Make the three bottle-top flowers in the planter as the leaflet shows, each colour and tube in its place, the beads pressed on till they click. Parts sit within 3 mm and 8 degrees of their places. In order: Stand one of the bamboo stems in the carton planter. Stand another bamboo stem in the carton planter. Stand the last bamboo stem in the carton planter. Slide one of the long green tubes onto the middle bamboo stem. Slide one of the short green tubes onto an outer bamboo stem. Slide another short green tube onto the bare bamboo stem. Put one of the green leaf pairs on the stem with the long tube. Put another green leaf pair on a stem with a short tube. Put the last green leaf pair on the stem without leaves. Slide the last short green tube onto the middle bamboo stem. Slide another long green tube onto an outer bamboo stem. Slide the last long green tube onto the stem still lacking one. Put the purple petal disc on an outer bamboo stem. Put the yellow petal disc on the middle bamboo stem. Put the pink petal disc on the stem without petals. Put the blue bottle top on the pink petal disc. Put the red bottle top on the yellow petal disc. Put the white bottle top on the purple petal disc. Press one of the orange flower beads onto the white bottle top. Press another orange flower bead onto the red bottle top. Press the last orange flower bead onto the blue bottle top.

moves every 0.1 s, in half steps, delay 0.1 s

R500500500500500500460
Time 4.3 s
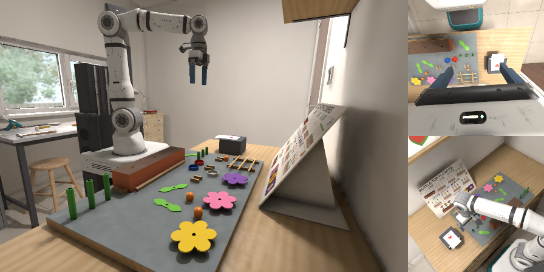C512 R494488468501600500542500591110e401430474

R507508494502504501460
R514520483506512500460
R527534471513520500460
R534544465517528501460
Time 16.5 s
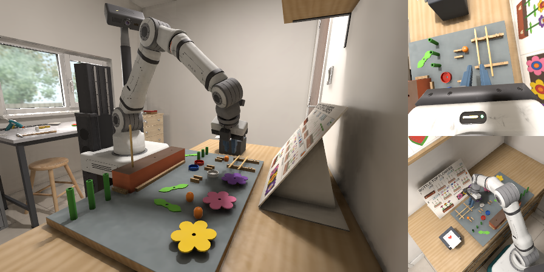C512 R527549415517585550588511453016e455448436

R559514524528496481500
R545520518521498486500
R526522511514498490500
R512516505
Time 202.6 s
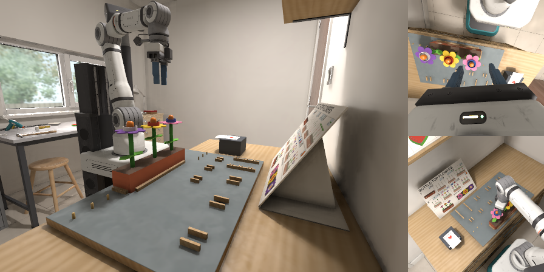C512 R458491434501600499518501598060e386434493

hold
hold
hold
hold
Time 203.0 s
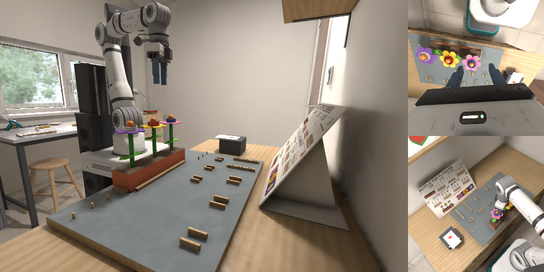C512 R458491434501600499518501598060e386434493

done
